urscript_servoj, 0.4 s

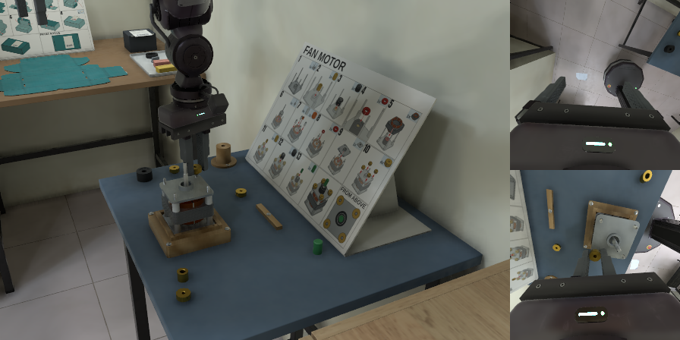R joints 103 30 -125 104 -60 4 -109, 452 -140 119, 0 0 -100, -100 0 0, 21. L joints -9 123 4 111 -71 28 120, 401 424 309, 0 0 -100, 0 -100 0, 110. Torso joints 817. Base. Camera -24 -851 546, 58 67 -46, 76 -66 0
servoj([1.7934, 0.5291, -2.1829, 1.8107, -1.0410, 0.0657, -1.8988]) # right
rq_move(207) # right
servoj([-0.1535, 2.1500, 0.0702, 1.9445, -1.2391, 0.4886, 2.0947]) # left
rq_move(0) # left
set_torso([0.817])
set_base([0.000, 0.000, 0.0000])

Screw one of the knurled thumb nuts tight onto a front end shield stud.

servoj([1.7803, 0.5251, -2.1869, 1.8018, -1.0316, 0.0606, -1.9033]) # right
rq_move(254) # right
servoj([-0.1526, 2.1498, 0.0697, 1.9446, -1.2395, 0.4886, 2.0942]) # left
set_base([0.000, 0.000, 0.0006])
